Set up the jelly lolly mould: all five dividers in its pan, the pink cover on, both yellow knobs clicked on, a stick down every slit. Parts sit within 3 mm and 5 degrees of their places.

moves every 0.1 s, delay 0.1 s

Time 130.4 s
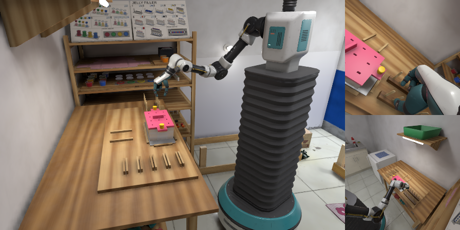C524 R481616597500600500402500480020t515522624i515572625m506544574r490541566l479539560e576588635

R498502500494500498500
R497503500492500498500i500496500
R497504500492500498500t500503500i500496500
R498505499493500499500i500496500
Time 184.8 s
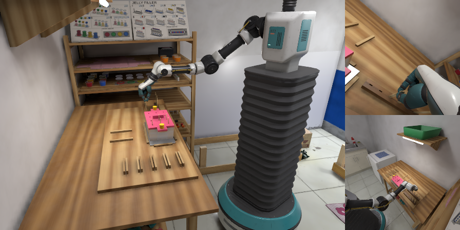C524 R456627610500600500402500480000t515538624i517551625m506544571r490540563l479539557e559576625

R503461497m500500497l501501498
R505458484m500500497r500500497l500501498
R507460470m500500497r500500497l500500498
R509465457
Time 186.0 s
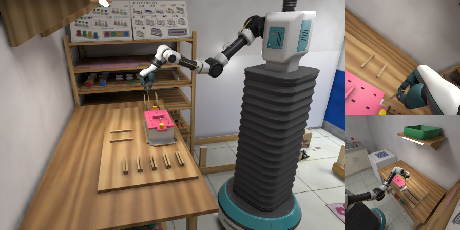C524 R464598568498600499401498485000t515539624i517551625m506545563r490541557l478542551e561576598

R514498442498504503500
R513500448499504503500
R511502456499504503500
R508507470
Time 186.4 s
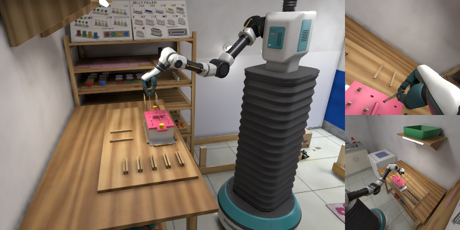C524 R469598545495600497401495491000t515539624i517551625m506545563r490542556l478542551e566573582

R505510484
R502508494
hold
hold
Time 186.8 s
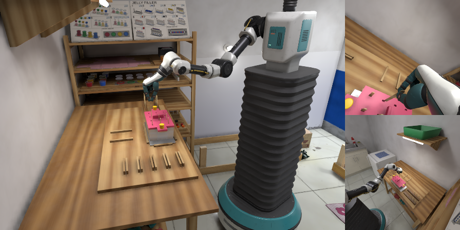C524 R470602537493600496400493493000t515539624i517551625m506545563r490542556l478542551e568572576

hold
Rr500501500l501499501
R502498500
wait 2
Rl501499501
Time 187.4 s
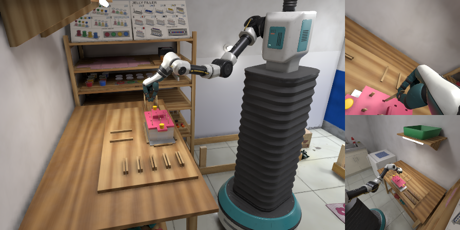C524 R470602537493600496401493493000t515539624i517551625m506545563r490543556l479541552e568572576

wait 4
R502501499500499501500
R502503498500498502500
R503507498500498502500
R502507499
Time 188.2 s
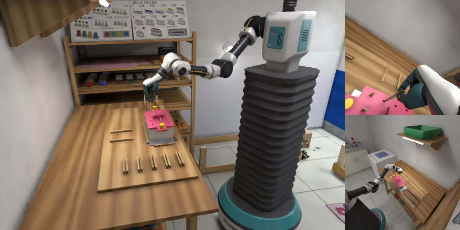C524 R470603537492600496401492491000t515539624i517551625m506545563r490543557l479540553e568572577

R502509499
R501510500
R501515500
R501520500
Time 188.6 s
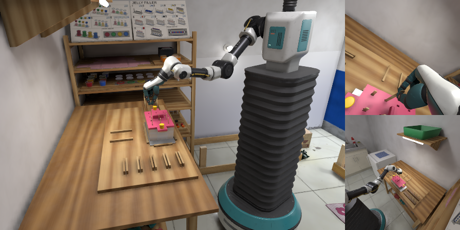C524 R470607537491600496401491491000t515539624i517551625m506545563r490543557l479540553e569573577

R501527500
R501532500
R502531500
R502526500
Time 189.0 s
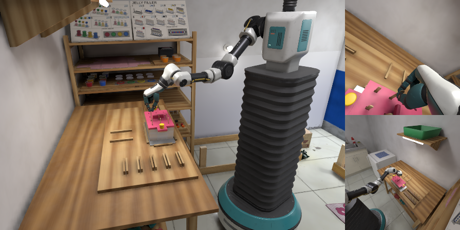C524 R470617537492600496401491491000t515539624i517551625m506545563r490543557l479540553e570574578

R501517500
R501510500
hold
hold
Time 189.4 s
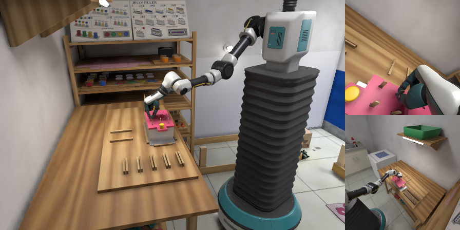C524 R470626537491600496401491491000t515539624i517551625m506545563r490543557l479540553e570574578

hold
Rt501505498i501494498l500499501
Rt500502499i500498499l500500501
Rt500499500i500501500l500501500
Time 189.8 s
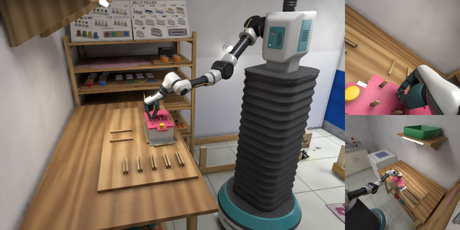C524 R470626537491600496401491491000t515539624i517551625m506545563r490543557l479540553e570574578

Rt500497500i500503500l500501500
Rt500495500i499505500
Rt500491500i498512499m500499505r500499502l501499502
Rt500494500i498510500m500499504r500498506l500499504
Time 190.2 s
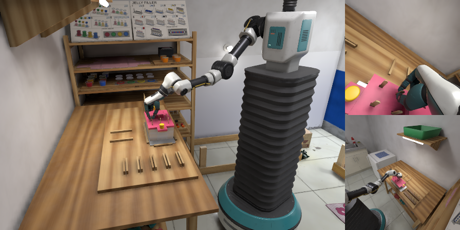C524 R470626537491600496401491491000t515536624i517554625m506545563r490543556l479540553e570574578

Rt500497501m500499508r500499505l500499503
Ri500502501
Rm500501504r500500502l500500502
Rm500500502r500500502
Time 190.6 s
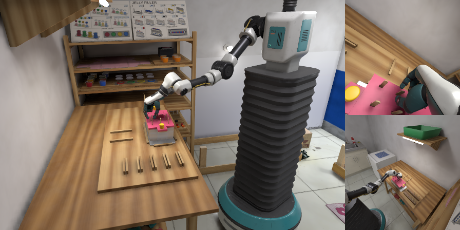C524 R470626537491600496401491491009t514530624i515564625m507543570r490541562l478539556e570574578

R500496500m500500502
R498495500r500500502l501500502
R497493499m500500502
R497492499
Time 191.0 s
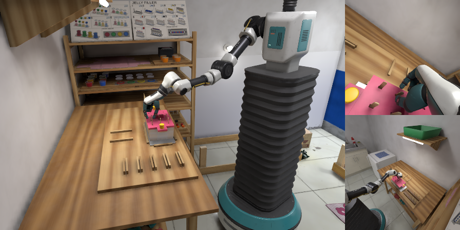C524 R469625537491600496401491491008t515530625i516564626m507543573r490541564l479539559e569574578

R498487499r500499501
R500482502
R502480512r500499501
R504483525500499500500
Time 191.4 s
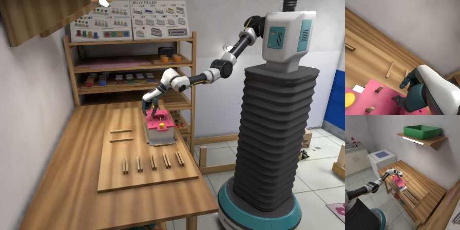C524 R468622536491600496401491491008t515530625i516564626m507543574r490541565l479539559e568573577

R504489542501498499500
R504495554501498498500
R504498560501498498500
R505498560501498498500
